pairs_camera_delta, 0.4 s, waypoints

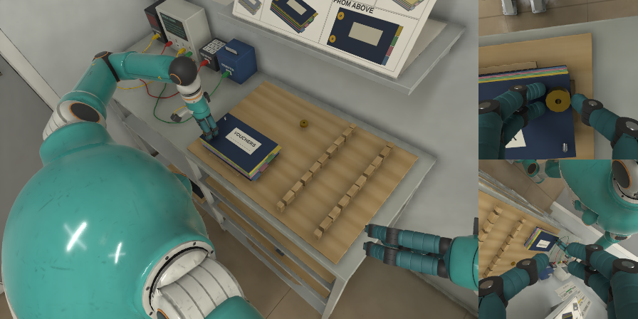R 193 108 409, -54 0 84, -83 -17 -53, 19, tips 0 -19 145, 12 18 146, -12 18 147. L -103 -92 966, 17 56 81, -58 -61 54, 27, tips 0 22 146, 12 -22 147, -12 -22 146. Base. Camera 786, -16 -57 -81

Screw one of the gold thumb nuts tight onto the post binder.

R: position x=+0 y=+0 z=+0 grip=+1 thumb thumb_x=+0 thumb_y=-1 thumb_z=+0 index index_x=+0 index_y=+0 index_z=+0 middle middle_x=+0 middle_y=+0 middle_z=+0 | L: position x=+0 y=+0 z=+0 rotation rx=-2.0 ry=-7.2 rz=-10.2 grip=-1 thumb thumb_x=+0 thumb_y=-1 thumb_z=+0 index index_x=+0 index_y=+0 index_z=+0 middle middle_x=+0 middle_y=+0 middle_z=+0 | base forward=+0 left=+0 turn_left=+0.0
